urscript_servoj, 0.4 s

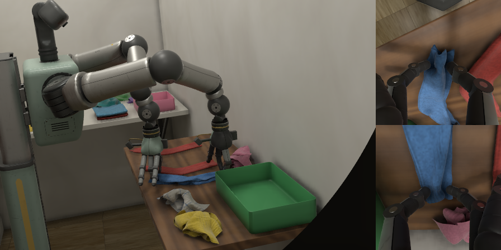R joints 109 35 -126 92 -65 15 55, 574 -254 26, 0 0 -100, 1 100 0, 25, tips 0 -22 145, 23 95 136, 0 21 147, -23 102 129. L joints 108 -21 -109 93 -63 15 84, 346 -184 26, 0 -1 -100, 51 86 -1, 25, tips 0 22 145, 23 -103 129, 0 -21 147, -23 -101 131. Torso joints 648. Base. Camera -3 -1859 686, 27 92 -27, 95 -30 -9
servoj([1.9025, 0.6135, -2.1928, 1.5986, -1.1368, 0.2589, 0.9679]) # right
rq_move(204) # right
set_thumb([0.000, -0.022, 0.145]) # right
set_index([0.023, 0.095, 0.136]) # right
set_middle([0.000, 0.021, 0.147]) # right
set_ring([-0.023, 0.102, 0.129]) # right
servoj([1.8801, -0.3662, -1.9076, 1.6242, -1.0943, 0.2595, 1.4683]) # left
rq_move(204) # left
set_thumb([0.000, 0.022, 0.145]) # left
set_index([0.023, -0.103, 0.129]) # left
set_middle([0.000, -0.021, 0.147]) # left
set_ring([-0.023, -0.101, 0.131]) # left
set_torso([0.648])
set_base([0.000, 0.000, 0.0000])

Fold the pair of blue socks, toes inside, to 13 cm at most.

servoj([1.9043, 0.6123, -2.1914, 1.5990, -1.1390, 0.2605, 0.9692]) # right
rq_move(193) # right
set_thumb([0.000, -0.024, 0.145]) # right
set_index([0.023, 0.100, 0.132]) # right
set_middle([0.000, 0.024, 0.147]) # right
servoj([1.8831, -0.3644, -1.9041, 1.6261, -1.0964, 0.2618, 1.4688]) # left
rq_move(194) # left
set_thumb([0.000, 0.024, 0.145]) # left
set_index([0.023, -0.103, 0.128]) # left
set_middle([0.000, -0.023, 0.147]) # left
set_ring([-0.023, -0.103, 0.128]) # left
